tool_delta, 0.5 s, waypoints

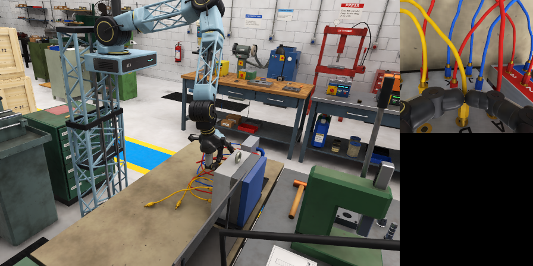R 107 577 1001, 29 93 21, 41 -32 85, 0, tips 0 -15 159, 30 95 177, 0 8 162, -30 95 176. Base. Camera 746, 2 40 92, 100 -5 0

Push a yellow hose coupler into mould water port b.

R509501497500499500500t500510494i500499500m500486491r500499500 B500500500
